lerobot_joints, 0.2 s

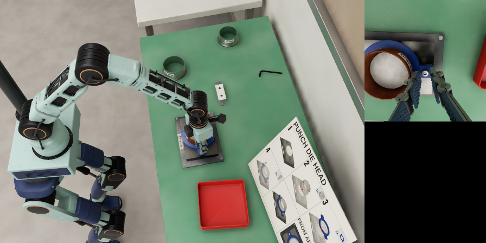R joints 1 39 -1 94 1 46 154, 562 -22 75, 0 0 -100, 39 -92 0, 21. Torso joints 340. Base. Camera 561 -768 1446, -4 53 -85, 100 -5 -8
{"j1.pos": 1.4, "j2.pos": 39.4, "j3.pos": -1.5, "j4.pos": 94.3, "j5.pos": 1.4, "j6.pos": 46.4, "j7.pos": 153.6, "grip.pos": 15, "t1.pos": 339.9, "forward.pos": 0.0, "left.pos": 0.0, "turn_left.pos": 0.0}

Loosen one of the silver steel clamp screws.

{"j1.pos": 1.4, "j2.pos": 39.9, "j3.pos": -1.5, "j4.pos": 94.3, "j5.pos": 1.5, "j6.pos": 45.8, "j7.pos": 153.5, "grip.pos": 15, "t1.pos": 339.9, "forward.pos": 0.0, "left.pos": 0.0, "turn_left.pos": 0.0}
